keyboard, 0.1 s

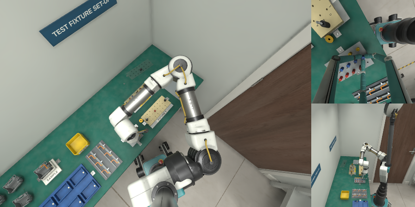R -128 902 105, 0 100 -1, -25 -1 -97, 7, tips 0 -10 199, 9 5 199, -8 5 198. Base. Camera 939, 0 93 36, 100 0 0

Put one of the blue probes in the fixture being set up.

> d3 r14 w6 x7 thumb 0 -2 0 middle -1 1 1
